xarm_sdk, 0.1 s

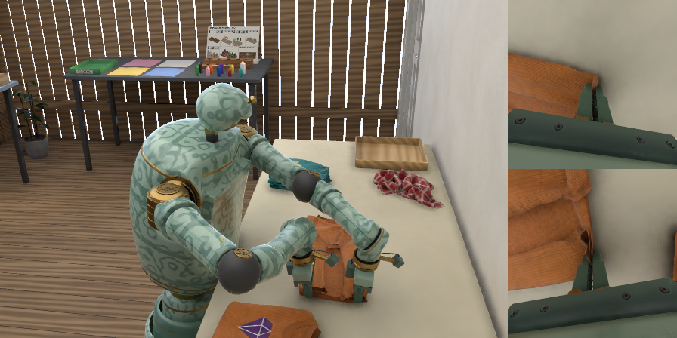R 432 -94 16, 10 18 -98, 17 -97 -16, 4. L 563 -71 16, -13 13 -98, 16 -98 -15, 4. Base. Camera 746 -1278 919, -34 85 -40, 93 36 -3
right.set_servo_cartesian([432.0, -93.9, 16.0, -170.5, -7.6, 8.7])
right.set_gripper_position(31)
left.set_servo_cartesian([562.6, -71.3, 15.5, -171.3, 6.0, 10.2])
left.set_gripper_position(30)
base.move(0.0, 0.0, 0.0)

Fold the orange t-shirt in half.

right.set_servo_cartesian([432.4, -94.1, 13.4, -170.7, -7.5, 8.7])
right.set_gripper_position(0)
left.set_servo_cartesian([562.4, -71.6, 11.9, -171.2, 6.5, 10.2])
left.set_gripper_position(0)
